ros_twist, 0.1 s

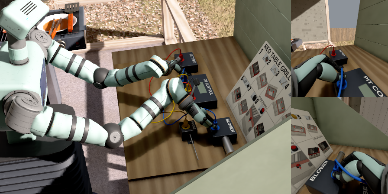R 715 -198 953, 72 0 -70, -2 -100 -1, 1, tips 15 31 104, 14 52 105, 6 37 53. L 673 126 977, 71 1 -70, 1 -100 0, 0, tips 16 -34 105, 14 -47 106, 6 -38 53. Base. Camera 392 -1287 1936, 6 80 -60, 99 -13 -8

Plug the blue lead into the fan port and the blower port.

right_twist: {linear: {x: 0.000, y: 0.000, z: 0.000}, angular: {x: 0.00, y: 0.00, z: 0.00}}
right_gripper: {position: 0.000}
right_thumb: {thumb_x: 0.000, thumb_y: 0.000, thumb_z: 0.000}
right_index: {index_x: 0.000, index_y: 0.000, index_z: 0.000}
right_middle: {middle_x: 0.000, middle_y: 0.000, middle_z: 0.000}
left_twist: {linear: {x: 0.000, y: 0.000, z: 0.000}, angular: {x: 0.00, y: 0.00, z: 0.00}}
left_gripper: {position: 0.000}
left_thumb: {thumb_x: 0.000, thumb_y: 0.000, thumb_z: 0.000}
left_index: {index_x: 0.000, index_y: 0.000, index_z: 0.000}
left_middle: {middle_x: 0.000, middle_y: 0.000, middle_z: 0.000}
cmd_vel: {linear: {x: 0.000, y: 0.000}, angular: {z: 0.00}}
